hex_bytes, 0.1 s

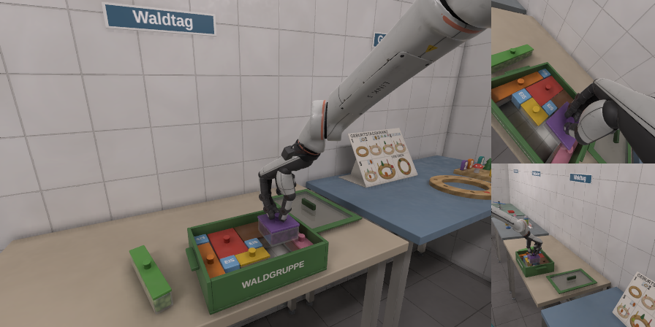R 81 314 593, 3 100 -3, -63 4 77, 10, tips 22 49 176, 34 79 178, 9 82 177, -14 60 80, -31 59 72. Base. Camera 1329, -1 27 96, 100 3 0

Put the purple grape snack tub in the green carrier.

7FF80E853800800800FFF800800800800800800800800800800800800800800800800800800
